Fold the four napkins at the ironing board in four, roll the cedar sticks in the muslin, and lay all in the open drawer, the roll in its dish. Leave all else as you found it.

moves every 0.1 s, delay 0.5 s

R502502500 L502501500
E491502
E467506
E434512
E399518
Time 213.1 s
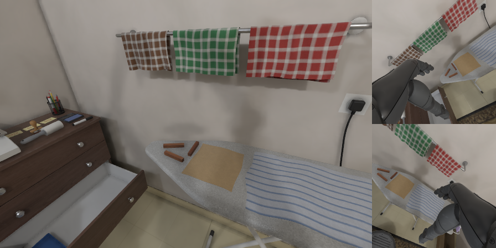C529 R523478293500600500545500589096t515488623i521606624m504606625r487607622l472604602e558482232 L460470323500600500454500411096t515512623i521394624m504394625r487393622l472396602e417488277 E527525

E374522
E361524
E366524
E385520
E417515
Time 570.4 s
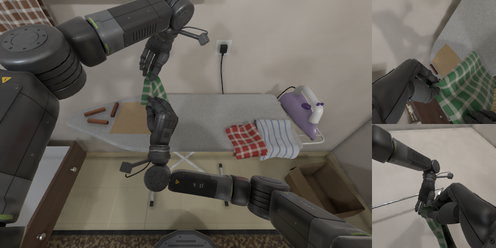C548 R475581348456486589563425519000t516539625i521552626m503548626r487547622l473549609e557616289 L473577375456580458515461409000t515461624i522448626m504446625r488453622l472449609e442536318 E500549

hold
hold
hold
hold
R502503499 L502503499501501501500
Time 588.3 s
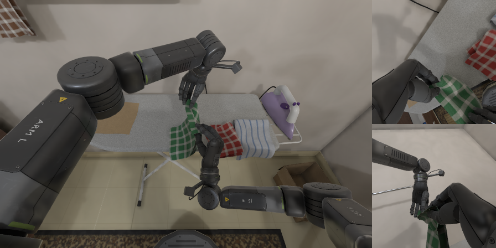C548 R512607344455488589559421519000t516539625i521552626m503548626r487547622l473549609e591612283 L507603370474588460506460408000t515461624i522448626m504446625r488453622l472449609e457549319 E500549

R497520500500500493500 L498519500500500497500
R494520500500500491500 L494520500500500497500
R492520500500500490500 L491520500500500497500
R490519500500500490500 L488520499500500497500
R488519500499500490500e494500505 L488520499500500497500
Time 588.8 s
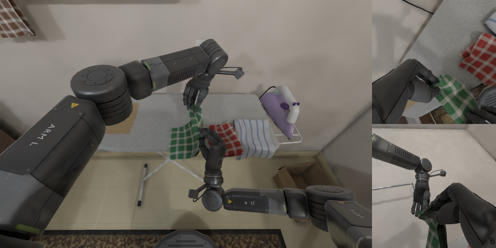C548 R515614344455490589555418518000t516539625i521552626m503548626r487547622l473549609e592612282 L511610370477588459505459409000t515461624i522448626m504446625r488453622l472449609e460553318 E500549

R487517500499500490500 L487519500500500497500e485506501
R487516500500500490500 L488517501499500496500e489505502
R486516500500500491500 L487516501497500496500
R485514500500500491500 L487515500496499497500
R483513500500500491500 L487514501496499497500
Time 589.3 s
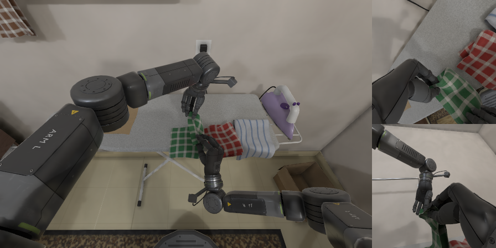C548 R513624344454497589542411518000t515539625i521552626m503548626r487547622l473549609e590614281 L509620370481589459502459409000t515461624i522448626m504446625r488453622l472449609e456559318 E500549

R482513500500500491500 L487514501496499497500
R482514500500500491500 L486515501496500497500
R483513500499500491500 L486514501497500497500
R483513500499500490500 L485514501498500496500
R484514500500500489500 L484514500499500495500
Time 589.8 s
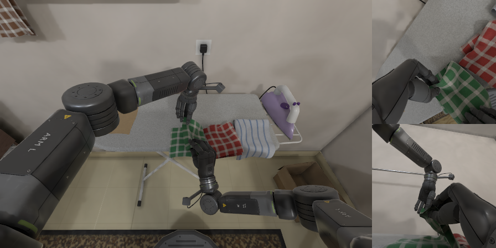C548 R506632345455505589527405519000t515539625i521552626m503548626r487547622l473549609e586615283 L503628371486589456500455411000t515461624i522448626m504446625r488453622l472449609e450564318 E500549

R485513500500499490500 L484514500500500496500
R486512500500499491500 L486512500500500496500
R489509500500500493500 L490510500500500497500
R493507500500500495500 L493507500500500498500
R497504499 L496504499500500499500
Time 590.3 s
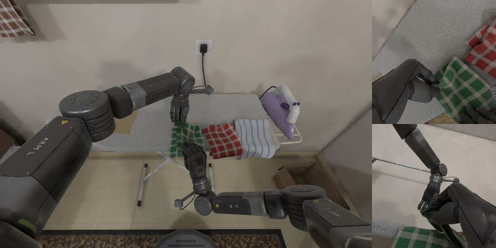C548 R498638345456512589511402519000t515539625i521552626m503548626r487547622l473549609e580616283 L496635371492586450498450413000t515461624i522448626m504446625r488453622l472449609e446568318 E500549

R499502499
hold
hold
hold
hold
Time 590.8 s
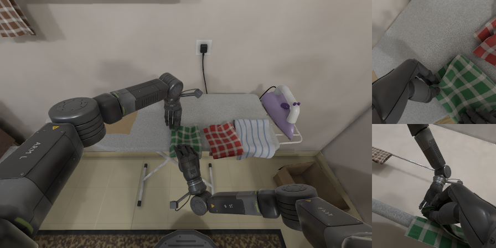C548 R492644346458518589497402519000t515539625i521552626m503548626r487547622l473549609e576617284 L491641372497587450495450414000t515461624i522448626m504446625r488453622l472449609e439572317 E500549

L501501500
R501501500
hold
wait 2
Rt501518493m502495497r500501500
R499501499500500499500t501510496i499496498m501501498r500506501l498505501 L500500500499500500500t500499499i499501499m500498500r499494501l499495501
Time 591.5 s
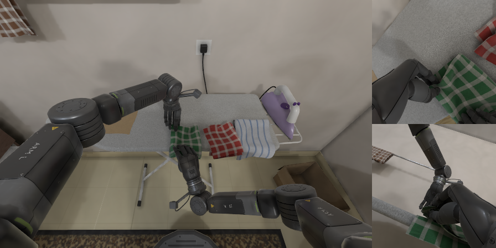C548 R491644346458519589497402519000t515539625i521552626m503548626r487547622l473549609e576617284 L490641372497587450495450414000t515461624i522448626m504446625r488453622l472449609e439572317 E500549

R499501499500501498500t500496498i500508500m501512500r499513501l497514501 L500500500498500500500t500509500i499489501m500489500r499486501l499486501
Rt500486500i500516500m500515500r500520500l498520500 L500500501498500500500t500515500i499488499m500487499r499478501l500483501
R500501499500500498500t500484500i500517499m500519500l501515499 L500500501498500500500t500515501i500483500m500486500r500484500l501483500
Ri500512499m500512499r501510499l501508499 L500500501497500500500m500491500r501492499l501490499
R500501499500500498500t500495500i500504500m500506499r501505500l502505499 L499500501r501494499
R500501499500500498500r500502500 L499500501498500500500
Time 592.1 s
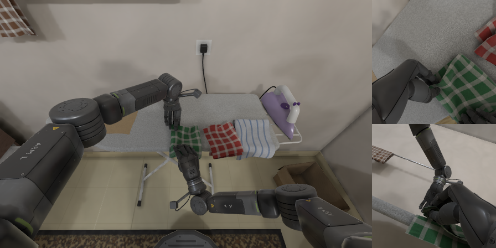C548 R492644346458519589496402519000t515540625i521552626m504550626r487550622l472551610e576617284 L490641372497586449495449414000t515461624i521447626m504445625r487451622l472446609e439572317 E500549

R499501499500500498500 L500500501l500499500
Rl500501500 L500500501499500500500r500499500
hold
hold
hold
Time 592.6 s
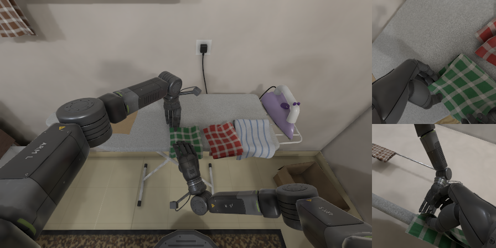C548 R491644346459521589493402519030t515525625i521569625m504569625r488569622l472570609e577617284 L490641373497584446495446416033t515477625i521430626m504429625r487431622l472427609e443572317 E500549

R500501495t500499500i500502500m500502500r500502500l500501500 L500498501t500501500i500498500m500499500r500499500l500499500
R500502490t500494500i500506500m500506500r500507500l500506500 L500495504501500500500t500504500i500495500m500496500r500496500l500496500
R500502485 L500490507503500500500
R499502482501500500500e503500497 L499488508504500501500
R499502481 L498485507505500500500
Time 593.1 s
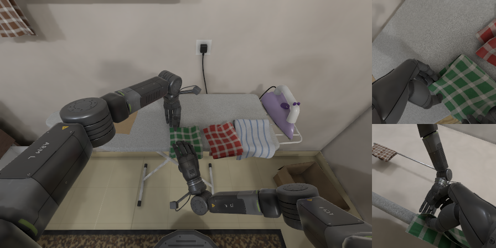C548 R491644346459521589491402519029t515524625i521569626m504569625r487569622l473572609e577617284 L490640374497583444495444417033t515477625i521429626m504429625r488428622l472427609e445572317 E500549

R499501481500500499500 L497484505506500500500
R500500483499500499500 L495484502509501499500
R500499485498501499500 L493484499512502499500e466487500
R500498487498501499500 L491483497514502498500
R501496488498501499500 L489483496514502498500
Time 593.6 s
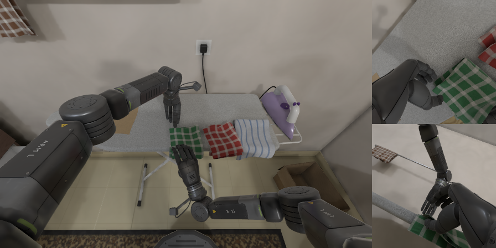C548 R491645340459521589491402519041t515519625i521574626m504575625r487576622l473577609e578618283 L490637377497585448496447415041t515481625i521425626m504425625r488425622l473423609e446570317 E500549

R502494489498501499500 L487483495513502498500
R502493490497502499500 L485484494513503499500
R503492491497502499500 L483484493514503499500
R503491492498501499500 L482485493513502499500
R503491494498501499500 L481485492512502498500
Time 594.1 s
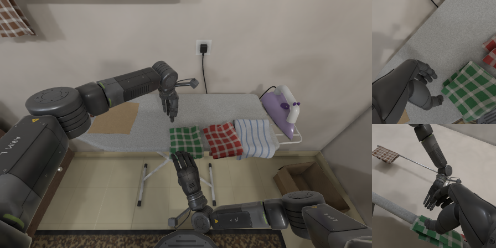C548 R492644332461524589490403521041t515519625i521575626m504575625r487576622l473577609e580619280 L487628378497594465493465407041t515481625i521425626m504425625r488425622l473423609e432565317 E500549

R503491496498501499500 L482488492511502498500
R503493497 L485491492509502499500
R503495498499501500500 L489494494506501500500e483493491
R502497499 L495497496503500500500
hold
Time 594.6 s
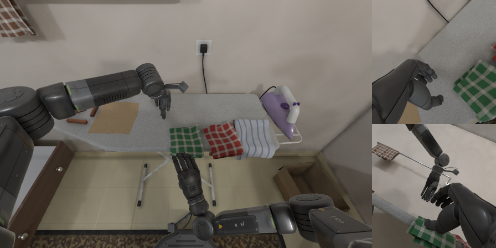C548 R493640328463529588488404526041t515519625i521575626m504575625r487576622l473577609e585618278 L479620377498599488488488401041t515481625i521425626m504425625r488425622l473423609e414561312 E500549

hold
hold
L500500499
R500501499
hold
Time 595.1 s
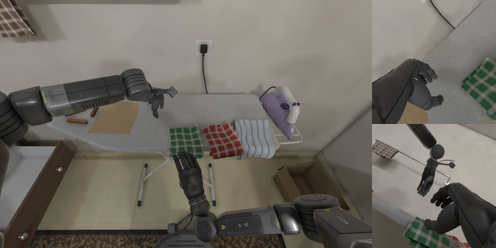C548 R494637327465531588488405529041t515519625i521575626m504575625r487576622l473577609e587617278 L473616375500600500486500401041t515481625i521425626m504425625r488425622l473423609e404560307 E500549

hold
hold
hold
R502493502499500500500 L500494497502501500500
R503484505498501499500 L498486495504501499500
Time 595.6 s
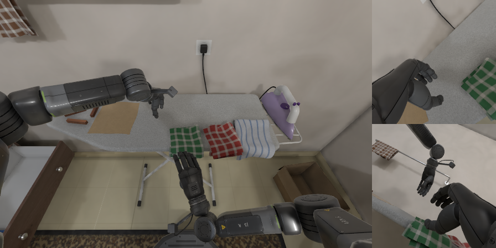C548 R494637327465531588488405529041t515519625i521575626m504575625r487576622l473577609e587617278 L473616375500600500486500401041t515481625i521425626m504425625r488425622l473423609e404560307 E500549

R506473509497502499500e512488510 L496476493507501499500
R507466510496502498500e514486511 L495470491508501499500
R508458513495503498500e515483512 L495464489509501498500
R509453515494503498500e514483512 L494460488511501498500
R509451515494503498500e511482514 L494459488511501498500
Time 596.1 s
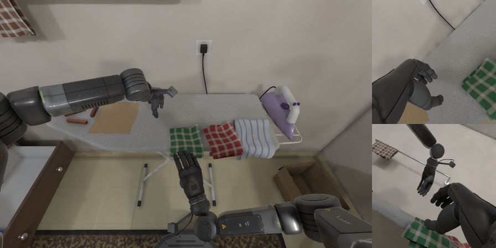C548 R495635328465532588488405529041t515519625i521575626m504575625r487576622l473577609e588617278 L473614374500600501485501401041t515481625i521425626m504425625r488425622l473423609e403559307 E500549

R509452515494503498500e508481516 L493460489511501498500
R509451515494504498500e504480518 L493460490511501498500
R509452515494504498500e502479520 L492460491511502498500
R509452515493504499500e499478522 L493461492508502498500
R509452515492504499500e497475524 L493461492506502499500
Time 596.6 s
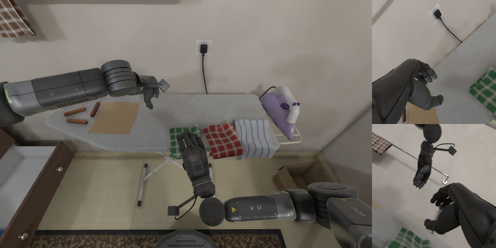C548 R498616335470541586486409538041t515519625i521575626m504575625r487576622l473577609e594610283 L470597370503598518484518403041t515481625i521425626m504425625r488425622l473423609e395554302 E500549

R508451514492504499500e494472526 L493460492504502499500
R508451513492503498500e492470526 L492461493504501499500
R508451513492503498500e491467526 L492461494504502499500
R508451514492504499500e489465526 L492461493503502499500
R508451514492504499500e488461525 L492459493503502499500
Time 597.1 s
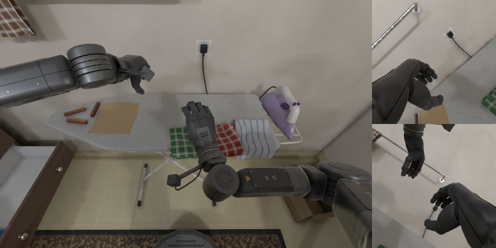C548 R503591343477552582487414550041t515519625i521575626m504575625r487576622l473577609e597600292 L467576367507594534483535408041t515481625i521425626m504425625r488425622l473423609e387548294 E500549

R508451514491504499500 L492460494504502499500
R508451513491504499500 L491461494504502500500
R508451513492503499500 L491461494504502499500
R508451514492503498500e485458515 L491461495503501499500
R508450514492504498500e486455513 L491461495503501499500e498486493
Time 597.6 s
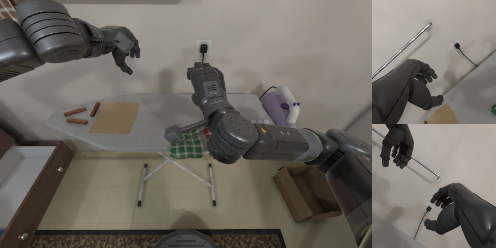C548 R507566350484564575488423562041t515519625i521575626m504575625r487576622l473577609e593585305 L462556364509591540480541411041t515481625i521425626m504425625r488425622l473423609e383541289 E500549

R507451513492504499500e484455510 L491462495504502500500e499485493
R508450513492504499500 L491462495504502499500
R507455511492503499500 L492466496503502499500
R507459510494503499500 L493469497503501499500
R506468508495503499500 L494475498503501500500
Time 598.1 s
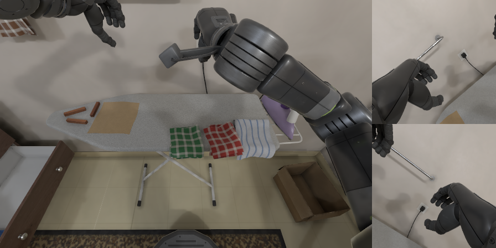C548 R511541357490575566490434574041t515519625i521575626m504575625r487576622l473577609e586566314 L458535362512588545479547414041t515481625i521425626m504425625r488425622l473423609e381535285 E500549

R505478505497502500500 L497483498502501500500
R503488502498501500500 L499491498
hold
hold
R502501499501500500500
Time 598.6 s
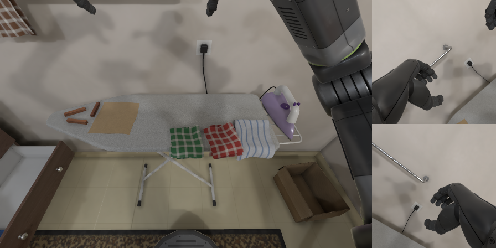C548 R514519363495583555493445583041t515519625i521575626m504575625r487576622l473577609e579546317 L453518360515585550477552418041t515481625i521425626m504425625r488425622l473423609e381531282 E500549

R502501499
hold
hold
R503501498 L502501498
hold
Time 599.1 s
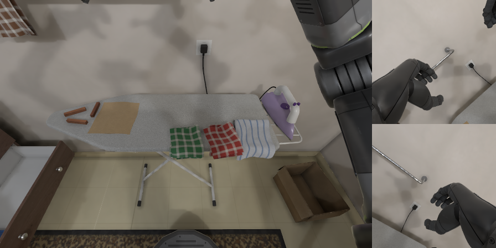C548 R514514364496585553494447585041t515519625i521575626m504575625r487576622l473577609e576541317 L452514360515585551476553418041t515481625i521425626m504425625r488425622l473423609e381529282 E500549

hold
L502500499
hold
hold
E501492
E505468
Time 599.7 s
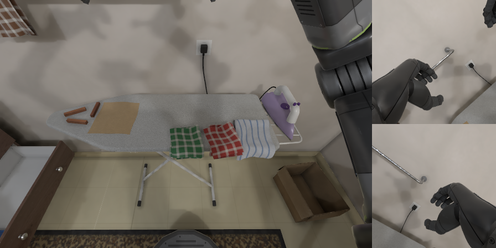C548 R515514364496585553494447584041t515519625i521575626m504575625r487576622l473577609e577541317 L452514360515585551476553418041t515481625i521425626m504425625r488425622l473423609e381529282 E500549

E511435
E516404
E519389
E517395
E513422
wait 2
